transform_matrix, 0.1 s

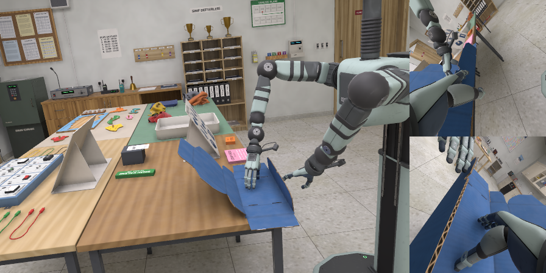R 485 -58 792, 2 2 -100, 45 89 3, 81, tips 12 -9 104, 18 89 104, 2 93 105, -11 90 102. L 347 114 812, 2 -6 -100, -44 90 -6, 58, tips 24 -54 94, 23 -121 81, 3 -129 85, -11 -121 81. Base. Camera 747 1165 1355, -6 -96 -27, -99 9 -10
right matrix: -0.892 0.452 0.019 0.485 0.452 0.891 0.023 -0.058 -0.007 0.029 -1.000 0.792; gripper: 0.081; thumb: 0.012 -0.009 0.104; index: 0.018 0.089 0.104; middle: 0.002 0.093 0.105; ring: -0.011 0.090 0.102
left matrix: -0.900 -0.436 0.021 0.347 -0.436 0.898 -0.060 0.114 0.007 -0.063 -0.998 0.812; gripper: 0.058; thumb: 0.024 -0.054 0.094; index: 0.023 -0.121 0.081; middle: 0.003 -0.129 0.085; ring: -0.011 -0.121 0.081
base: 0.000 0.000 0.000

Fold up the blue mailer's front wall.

right matrix: -0.893 0.450 0.016 0.483 0.450 0.893 0.032 -0.060 0.000 0.036 -0.999 0.779; gripper: 0.073; thumb: 0.012 0.001 0.106; middle: 0.004 0.090 0.105
left matrix: -0.896 -0.444 -0.009 0.375 -0.444 0.896 0.011 0.116 0.003 0.013 -1.000 0.810; thumb: 0.024 -0.054 0.095; ring: -0.022 -0.119 0.084
